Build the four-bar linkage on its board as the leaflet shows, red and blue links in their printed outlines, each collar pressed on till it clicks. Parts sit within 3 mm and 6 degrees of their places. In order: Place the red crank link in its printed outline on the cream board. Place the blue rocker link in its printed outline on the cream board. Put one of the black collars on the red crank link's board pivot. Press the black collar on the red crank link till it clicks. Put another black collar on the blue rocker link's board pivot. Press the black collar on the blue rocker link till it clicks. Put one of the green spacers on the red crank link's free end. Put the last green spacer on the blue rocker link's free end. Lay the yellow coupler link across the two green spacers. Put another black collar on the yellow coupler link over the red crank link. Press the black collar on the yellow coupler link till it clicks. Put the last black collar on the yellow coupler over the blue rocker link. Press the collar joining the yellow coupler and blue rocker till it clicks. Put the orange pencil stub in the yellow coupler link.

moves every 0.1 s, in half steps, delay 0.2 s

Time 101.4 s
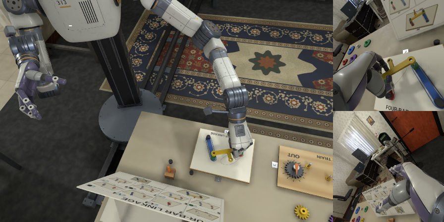C555 R402631357585521452450507414096t515488623i521606624m504606625r487607622l472604602e349695427 L540725352497600495486504599003t518466606i518440608m507455563r490457556l478458551e523672459

L501506498
L501506498
L500508500
L500508500
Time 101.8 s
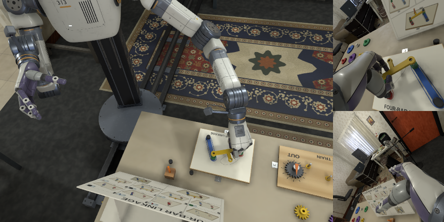C555 R402631357585521452450507414096t515488623i521606624m504606625r487607622l472604602e349695427 L540726352497600495486504599003t518466606i518440608m507455563r490457556l478458551e523672459

hold
hold
hold
L502508501
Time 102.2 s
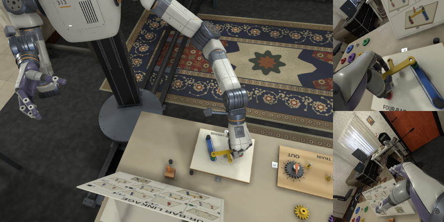C555 R402631357585521452450507414096t515488623i521606624m504606625r487607622l472604602e349695427 L540727352496600495486504599003t518466606i518440608m507455563r490457556l478458551e523673458

L503514500
L503518500
L501512498
hold
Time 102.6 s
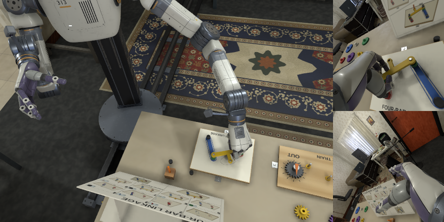C555 R402631357585521452450507414096t515488623i521606624m504606625r487607622l472604602e349695427 L540729352496600496486504599003t518466606i518440608m507455563r490457556l478458551e522673458

hold
Lt500495498i501506497
Lt500498499i500502499
Lt500501500i500499500
L499498502t500504501i500497500
L500484500t500506501i500495500
L498468499t500507502i499494500m500501505r500502504l500501501
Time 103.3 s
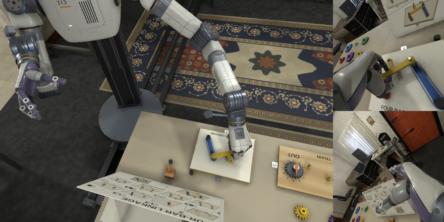C555 R402631357585521452450507414096t515488623i521606624m504606625r487607622l472604602e349695427 L540730352497600495486504599005t517467606i518439608m507455563r490457556l478458551e522674458

L490452500t500504500i499496500m500501506r500501503l501502505
L476444500m500500506r500502507l500501504
L460450498m500500506r500501504l500501503
L445464498m500501505r500500504l500500502
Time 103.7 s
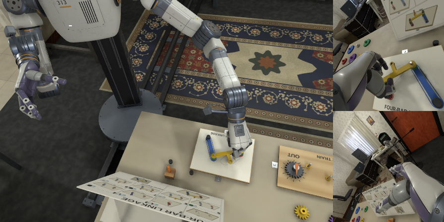C555 R402631357585521452450507414096t515488623i521606624m504606625r487607622l472604602e349695427 L539724352497600495486504599014t517473607i517433608m507456568r490458559l478460554e523672459

L450484498r500500502
L464498499m500500502r500500502l501500502
L481504499r500500502
Lr500500502l500500502
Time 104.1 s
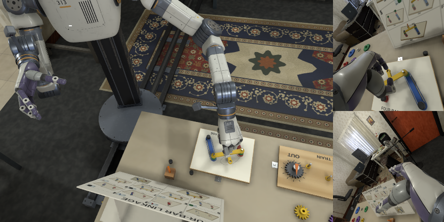C555 R402631357585521452450507414096t515488623i521606624m504606625r487607622l472604602e349695427 L529717352497600495486504599013t517473607i517433608m507457573r490459564l478460557e524671460

Lr500501501
Lr500501501
hold
Lt500500501i500499502
Lt500506509i498492511
Lt500520517i497477517l501501501
Lt499531515i498469513
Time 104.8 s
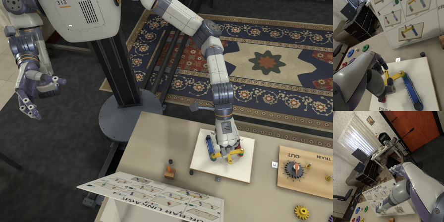C555 R402631357585521452450507414096t515488623i521606624m504606625r487607622l472604602e349695427 L528718352497600495486504599014t517473607i517432608m507456574r490460566l478460559e524672460

Lt500531507i500476505
Lt498520500i501485499
hold
hold
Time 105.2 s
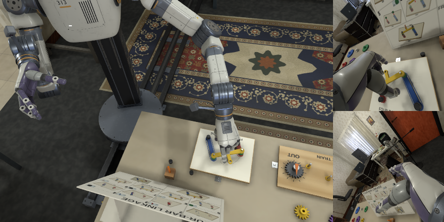C555 R402631357585521452450507414096t515488623i521606624m504606625r487607622l472604602e349695427 L528718352497600495486504599060t517503625i514400625m507456574r490460566l479461560e524672460

hold
L492494501499494504500t500498501i500502501
L482488502499490509500t500489501i500512501
L467488501498482513500
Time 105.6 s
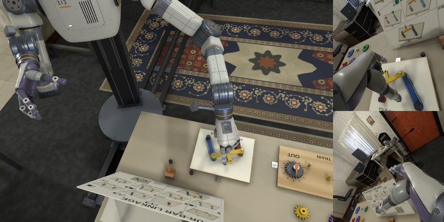C555 R402631357585521452450507414096t515488623i521606624m504606625r487607622l472604602e349695427 L528718352496600495485504599071t515512623i515396624m507456574r490460566l479461560e524672460

L458490500497476518500t500487501i500512500
L448494500495472521500i500511500
L443496501493470524500i500512500
L442498503493470524500t500497498i500512500
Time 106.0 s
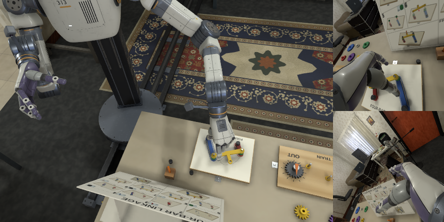C555 R402631357585521452450507414096t515488623i521606624m504606625r487607622l472604602e349695427 L520715352487599492471504596050t515498627i515410625m507456574r490460566l479461560e523674461

L442500503491468523500t500493499i500512500
L442502503489468522500t500490500i500511500
L442504503488468523500t499489500i500505500e465540514
L442506503487470522500t500489500i500504500
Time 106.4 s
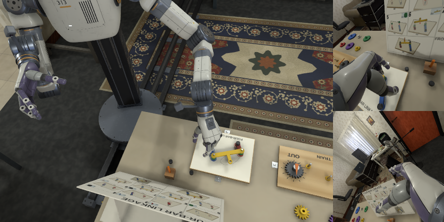C555 R402631357585521452450507414096t515488623i521606624m504606625r487607622l472604602e349695427 L508715352474595482450503587035t516492624i515426626m507456574r490460566l479461560e518681464

L442508503486468520500t500490500
L439512503484468518500t500500499i500503500
L439514503484468518500t500496499i501507498m500500499r500500499l500500499
L440516504483468517500t500499500i500502500m499500500r500500499l500499500
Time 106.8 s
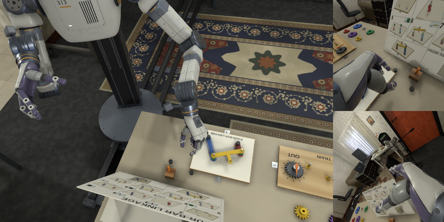C555 R402631357585521452450507414096t515488623i521606624m504606625r487607622l472604602e349695427 L496716352466588466432502573020t515479625i515431626m507456574r490460566l479461560e510690467

L440518504481470516500t500493500i500504499m500500499l500500499
L444524502482472514500t501490498i501507498m500500497r500500497l500500498
L452530502485474511500t500499500i500499500m500500501r500500501l500500501
L464532502488482506500t499501500i499494501l500500501
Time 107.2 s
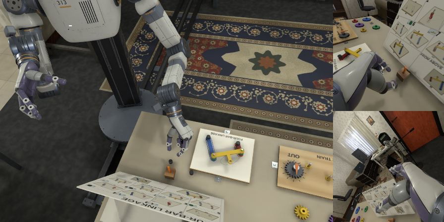C555 R402631357585521452450507414096t515488623i521606624m504606625r487607622l472604602e349695427 L484719352465578448418500557014t515476624i516436625m506456573r490460565l479461559e493701471

L477528501492490504500t499503501m500500502r500500502
L492518501
L497508500499498502500
hold
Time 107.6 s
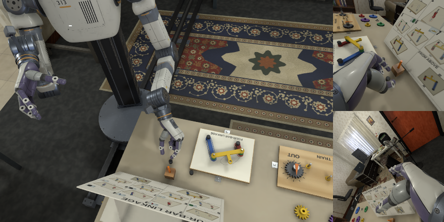C555 R402631357585521452450507414096t515488623i521606624m504606625r487607622l472604602e349695427 L477724352467572439412500547015t515475624i515432625m506456574r490460566l479461560e479706475

hold
hold
L511510495
L517522493e513496495
L516536492e510496497
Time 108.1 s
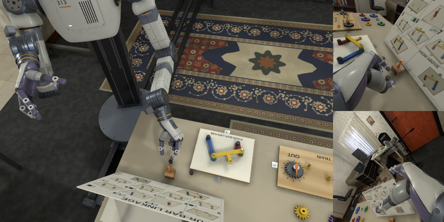C555 R402631357585521452450507414096t515488623i521606624m504606625r487607622l472604602e349695427 L477725352468572438411500546015t515475624i515432625m506456574r490460566l479461560e478707475

L508544496e499500502
L503540500e493502503
L502530501
L500516500
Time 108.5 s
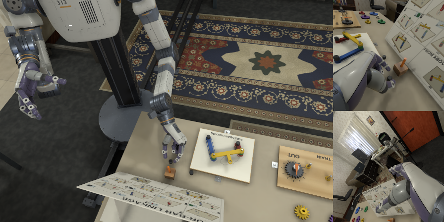C555 R402631357585521452450507414096t515488623i521606624m504606625r487607622l472604602e349695427 L480731351467572438412500547015t515475624i515432625m506456574r490460566l479461560e479706475

hold
hold
hold
Lt500495500i500504500
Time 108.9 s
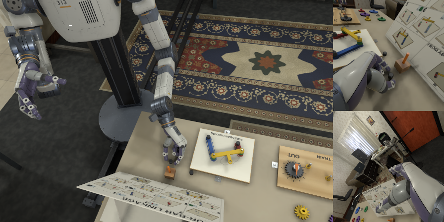C555 R402631357585521452450507414096t515488623i521606624m504606625r487607622l472604602e349695427 L480735351467572438412500547015t515475624i515432625m506456574r490460566l479461560e479707475

hold
Li500504500
Lt500496500i500504500
Li500504500
Lt500497500i501505500
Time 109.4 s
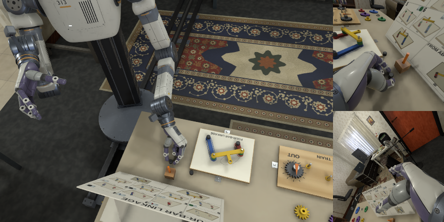C555 R402631357585521452450507414096t515488623i521606624m504606625r487607622l472604602e349695427 L480735351467572438411500547009t515470624i515436625m506456574r490460566l479461560e479707475

Lt500497500i501505500
Lt499500500i500501500
Lt500493498i500506498m500500499r500500499l500500499
Lt501487495i502512495m500500497r500500497l501500497
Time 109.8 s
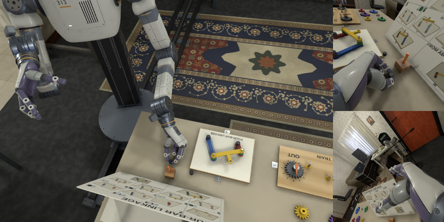C555 R402631357585521452450507414096t515488623i521606624m504606625r487607622l472604602e349695427 L480735351467572438411500547005t515468624i516439626m506456574r490460566l479461560e479707475

Lt502483494i503516494
Lm500500497r500500497l501499497
L500492500t501487496i502513495m500500497r500500497l501500497
L503476500t501492498i501508498m500500497r500500497l500500498
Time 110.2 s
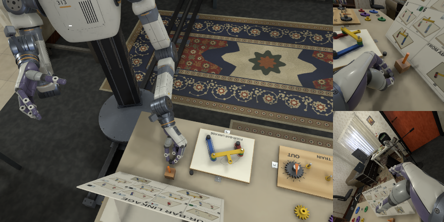C555 R402631357585521452450507414096t515488623i521606624m504606625r487607622l472604602e349695427 L480735351467572438412500547002t515466624i516441625m507456571r490460563l479461557e479707475

L514458500500498500500t501494498i500506498m500500497r500500497l500500498
L535446503500494500500m500500497r500500497l500500498
L559444503500492500500m500500497l500499498
L583450505500488500500m500500497r500499498e545484495
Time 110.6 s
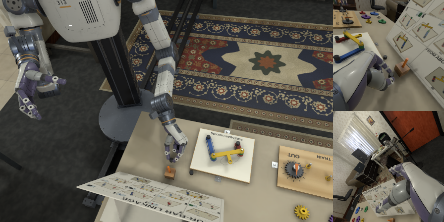C555 R402631357585521452450507414096t515488623i521606624m504606625r487607622l472604602e349695427 L482729351468572438411500546003t515467624i516440625m507456568r490460560l479460554e480706475

L596460507500486500500
L603470507500486500500
L606478507500486500500m500499499r499498499l500499499
L606484507500484500500e540482496
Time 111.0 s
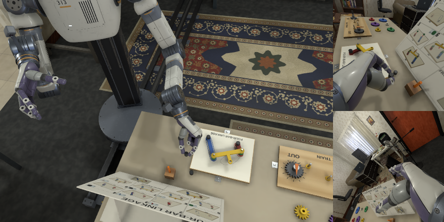C555 R402631357585521452450507414096t515488623i521606624m504606625r487607622l472604602e349695427 L499720352473572435407500538003t515467624i516440625m507456565r491459558l479460552e487704474

L607488508501484498500e540480496
L607492508501484498500e536480494
L607496508500484500500e533482492
L606500507500484500500e530482489
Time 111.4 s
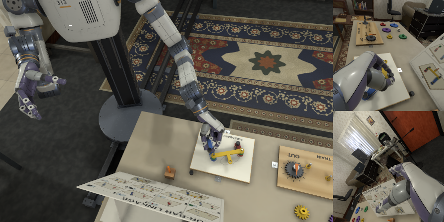C555 R402631357585521452450507414096t515488623i521606624m504606625r487607622l472604602e349695427 L521717353481572433404500528004t515467624i516440625m507455564r490458557l478459552e496700474

L599504507500484500500e525484489
L585508504500486500500
L563514505500490500500
L538518502
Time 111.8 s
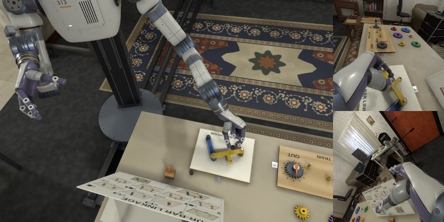C555 R402631357585521452450507414096t515488623i521606624m504606625r487607622l472604602e349695427 L542717354488572431401500517004t515467624i516440625m507455564r490458557l478459552e502696472

L519516501
L507508500501498498500
L502502501
hold
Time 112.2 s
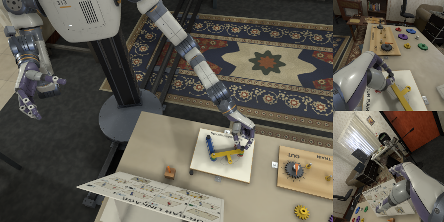C555 R402631357585521452450507414096t515488623i521606624m504606625r487607622l472604602e349695426 L550720355490572431401500514004t515467624i516440625m507455564r490458557l478459552e504695470

hold
L499502502
L499506502
L499510502
L500512500
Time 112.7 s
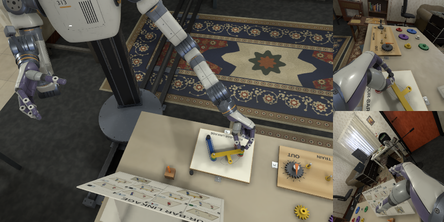C555 R402631357585521452450507414096t515488623i521606624m504606625r487607622l472604602e349695427 L550720355491572432401500514004t515467624i516440625m507455564r490458557l478459552e503695470

L500514500
L500514500
L500510500
hold
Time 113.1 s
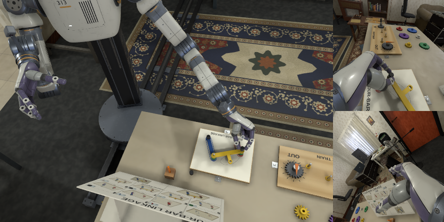C555 R402631357585521452450507414096t515488623i521606624m504606625r487607622l472604602e349695427 L550723355491572432401500514004t516467624i516440625m507455564r490458557l478459552e503695470

hold
Lt501495499i501505499
L500498500t500498500i500502500
L500492500t500501500i500499500
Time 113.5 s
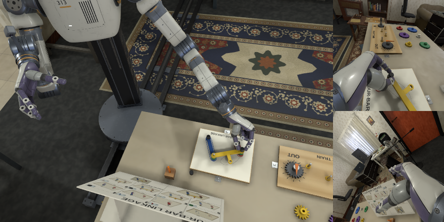C555 R402631357585521452450507414096t515488623i521606624m504606625r487607622l472604602e349695427 L550724355491572431401500514004t516467624i516440625m507455564r490458557l478459552e502696470

L498484499t500503500i500497500
L496478499t500505500i500495500
L492478501t500506500i500493500m500499503r500502503l500501502
L478486504i499495500m500501506r500502506l501502506
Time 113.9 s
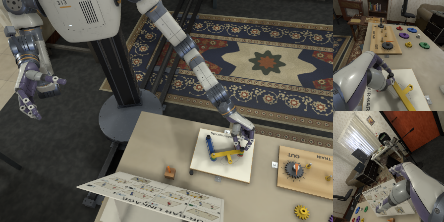C555 R402631357585521452450507414096t515488623i521606624m504606625r487607622l472604602e349695427 L549722355491572432401500514007t516468624i516439625m507455564r490458557l478459552e503695470

L468496504m500501504
L473508503m500503505l500501502
L487516501m499501504r500500502l500500502
L496526499m499500505r500500502e496502502
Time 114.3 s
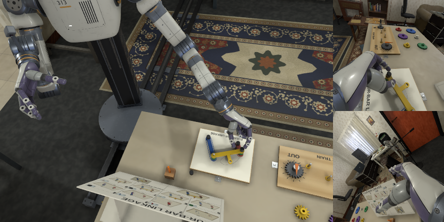C555 R402631357585521452450507414096t515488623i521606624m504606625r487607622l472604602e349695427 L546719356491572432401500514015t516474624i515432625m507456569r490460562l479461556e501696471

L497538500i500499500m500500502e495502504
L497548500m500499502r500500502l500500502
L497556500
L496556499i498497501
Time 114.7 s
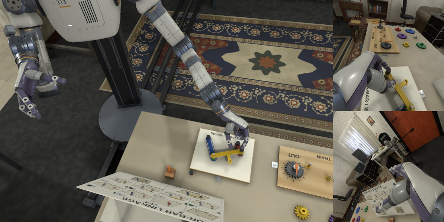C555 R401631358585521452450507414096t515488623i521606624m504606625r487607622l472604602e349695427 L544721356492571430401502513014t515474624i516434625m506457573r490460564l478461558e500697472

L496552499507500507500l501500500
L496536499i497495502
L497518498i496495502
L500500497
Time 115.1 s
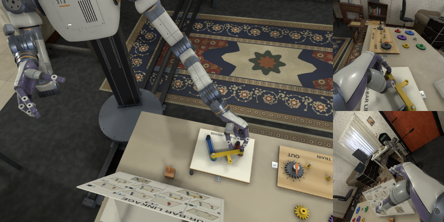C555 R401630358585521452450507414096t515488623i521606624m504606625r487607622l472604602e349695427 L544722356493570429401504513014t515474624i518434624m506456574r490460566l478461560e499698472

L505488496i496496501
L522488496i495497500
L538494495i497498500
L532510496i500502499
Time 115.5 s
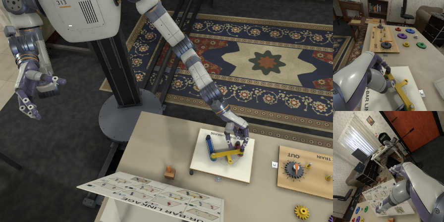C555 R402631357585521452450507414096t515488623i521606624m504606625r487607622l472604602e349695427 L544720356491572431401501513016t515474624i515431626m506456574r490460566l479461560e500697472

L514524498i501503499
L500524500
L497518500
hold
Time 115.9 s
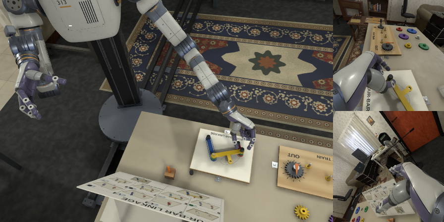C555 R402631357585521452450507414096t515488623i521606624m504606625r487607622l472604602e349695427 L550722355490572431401500514016t515474624i514431625m506456574r490460566l479461560e502695470

hold
hold
Lt500497500i500504500
hold
Lt499497500i500505500
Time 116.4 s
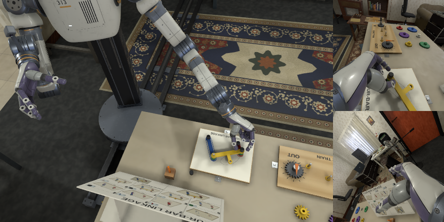C555 R402631357585521452450507414096t515488623i521606624m504606625r487607622l472604602e349695427 L549724355490572431401500514015t515474624i515432625m506456574r490460566l479461560e502696470

Lt499497500i500505500
Li500505500
Lt500497500i500505500
Lt500497500i500505500
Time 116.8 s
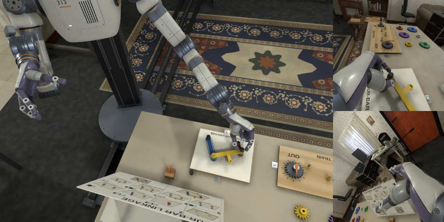C555 R402631357585521452450507414096t515488623i521606624m504606625r487607622l472604602e349695427 L549724355490572431401500513009t515471624i515437625m506456574r490460566l479461560e502696470

Lt500497500i501505500
Lt500499500i500503499
Lt501494498i501507497m500500498r500500499l500500499
Lt501489496i502512495m500500497r500500497l500500497
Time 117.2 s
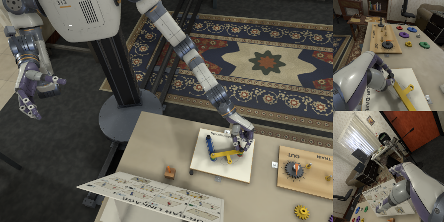C555 R402631357585521452450507414096t515488623i521606624m504606625r487607622l472604602e349695427 L549724355490572431401500513005t515469624i516441626m506456574r490460566l479461560e502696470

Lt501487496m500500497
Lm500500497r500500497l501500497
L500498500i502511496m500500497r500500497l501499498
Lm500500497l501499498
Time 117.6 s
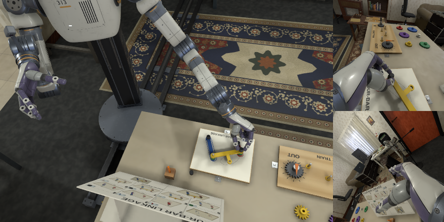C555 R402631357585521452450507414096t515488623i521606624m504606625r487607622l472604602e349695427 L549724355490572431401500513004t515468624i516443625m506456572r490460563l479461557e502696470

L500496500t502488497m500500497r500500497l500500498e508496503
hold
Lm500500497r500499497l500500498
hold
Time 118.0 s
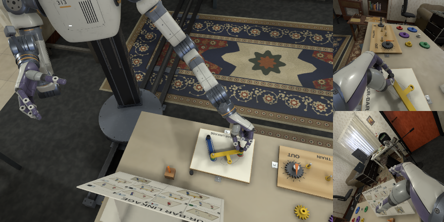C555 R402631357585521452450507414096t515488623i521606624m504606625r487607622l472604602e349695427 L549724355490572431401500513004t515468624i516443625m506456568r490460560l479460555e502696470

hold
L501500498t501494498i501506498
Lt501500500i500501500m500500501r500501501l500500501
L500500500t500502500i500498500
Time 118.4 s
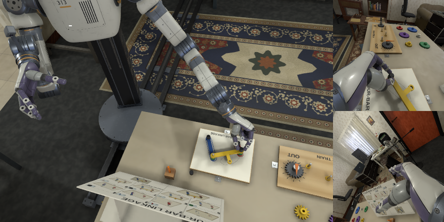C555 R402631357585521452450507414096t515488623i521606624m504606625r487607622l472604602e349695427 L549724355490572431401500513004t515468624i516443625m506456566r490459558l479460553e503695470

L500498500t500504500i499496500
L500486500t500507500i499491500m500500502r500500502l500500502
L496472499i499491500m500502504r500500503l500500503
L479472495501502498500t501502500m500501504r500501503l500500503
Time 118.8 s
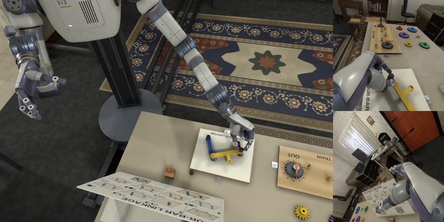C555 R402631357585521452450507414096t515488623i521606624m504606625r487607622l472604602e349695427 L549723355490572431401500514009t514472624i516440625m506456567r490460559l478460553e503695470

L459480488504504498500m500501504r500500502l500500503
L436486479506506499500r500500502
L421490473507508500500m500500502r500500502
L409494469510510500500m500500502r500500502l501500501e477508477
